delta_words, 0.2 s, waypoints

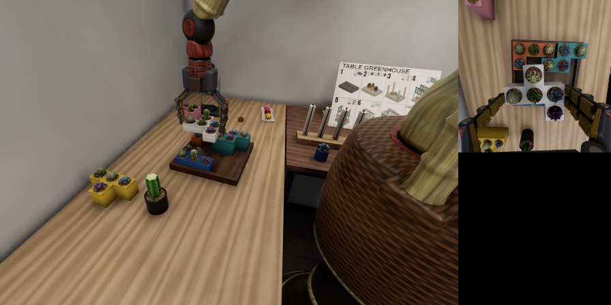R -75 328 618, 0 100 -1, 97 0 -24, 124. Base. Camera 464, 2 57 82, 100 -4 0

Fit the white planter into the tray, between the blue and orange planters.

R right 1 down 4 away 18 tipaway 1 cw 4 close 12 B500500500
